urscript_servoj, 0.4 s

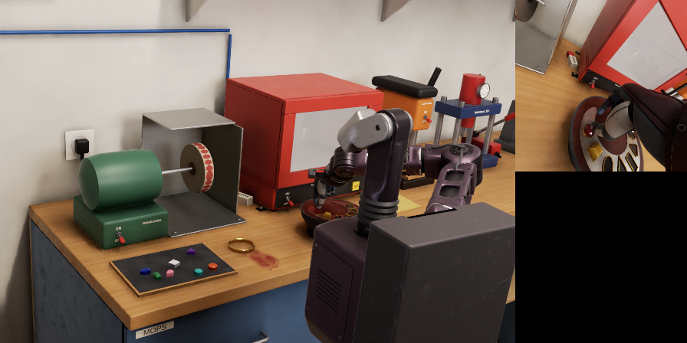R joints 121 57 -123 107 60 -62 82, 562 -266 100, 16 2 -99, 92 -36 14, 7, tips 13 27 103, 13 56 105, 6 37 62, -8 34 56, -18 33 50. Torso joints 584. Base. Camera -725 710 733, 81 -49 -33, -49 -87 8
servoj([2.1128, 0.9865, -2.1463, 1.8642, 1.0445, -1.0780, 1.4346])
rq_move(233)
set_thumb([0.013, 0.027, 0.103])
set_index([0.013, 0.056, 0.105])
set_middle([0.006, 0.037, 0.062])
set_ring([-0.008, 0.034, 0.056])
set_little([-0.018, 0.033, 0.050])
set_torso([0.584])
set_base([0.000, 0.000, 0.0000])

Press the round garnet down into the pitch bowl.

servoj([2.1436, 0.9855, -2.1200, 1.8775, 1.1050, -1.0789, 1.3802])
rq_move(180)
set_thumb([0.013, 0.011, 0.106])
set_index([0.013, 0.058, 0.105])
set_little([-0.017, 0.033, 0.050])
set_base([0.000, 0.000, 0.0006])
